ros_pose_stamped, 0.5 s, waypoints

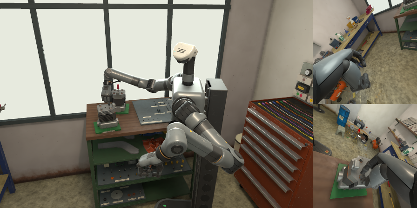R 607 -353 187, -1 -2 -100, 6 100 -2, 0, tips 13 34 123, 24 56 125, 6 44 68, -13 40 60. L 216 511 284, 0 0 -100, -98 19 0, 10, tips 18 -28 107, 26 -65 109, 6 -44 75, -13 -40 67. Camera 150 1248 957, 5 -90 -43, -100 -7 2
right_pose: {position: {x: 0.6072, y: -0.3534, z: 0.1865}, orientation: {x: -0.028, y: -1.000, z: 0.008, w: 0.003}}
right_gripper: {position: 0.0000}
right_thumb: {thumb_x: 0.0131, thumb_y: 0.0339, thumb_z: 0.1232}
right_index: {index_x: 0.0243, index_y: 0.0559, index_z: 0.1248}
right_middle: {middle_x: 0.0056, middle_y: 0.0437, middle_z: 0.0678}
right_ring: {ring_x: -0.0132, ring_y: 0.0401, ring_z: 0.0600}
left_pose: {position: {x: 0.2157, y: 0.5114, z: 0.2842}, orientation: {x: -0.638, y: 0.770, z: 0.001, w: 0.001}}
left_gripper: {position: 0.0101}
left_thumb: {thumb_x: 0.0176, thumb_y: -0.0278, thumb_z: 0.1074}
left_index: {index_x: 0.0256, index_y: -0.0650, index_z: 0.1090}
left_middle: {middle_x: 0.0056, middle_y: -0.0438, middle_z: 0.0746}
left_ring: {ring_x: -0.0131, ring_y: -0.0403, ring_z: 0.0667}

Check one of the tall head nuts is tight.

right_pose: {position: {x: 0.6086, y: -0.3537, z: 0.1864}, orientation: {x: -0.129, y: -0.992, z: 0.010, w: 0.001}}
right_gripper: {position: 0.0003}
right_thumb: {thumb_x: 0.0227, thumb_y: 0.0661, thumb_z: 0.1091}
right_index: {index_x: 0.0223, index_y: 0.0258, index_z: 0.1078}
right_middle: {middle_x: 0.0056, middle_y: 0.0437, middle_z: 0.0642}
right_ring: {ring_x: -0.0132, ring_y: 0.0411, ring_z: 0.0578}
left_pose: {position: {x: 0.2162, y: 0.5116, z: 0.2840}, orientation: {x: -0.638, y: 0.770, z: 0.001, w: 0.001}}
left_gripper: {position: 0.0103}
left_thumb: {thumb_x: 0.0176, thumb_y: -0.0276, thumb_z: 0.1075}
left_index: {index_x: 0.0254, index_y: -0.0651, index_z: 0.1087}
left_middle: {middle_x: 0.0056, middle_y: -0.0439, middle_z: 0.0742}
left_ring: {ring_x: -0.0131, ring_y: -0.0402, ring_z: 0.0668}
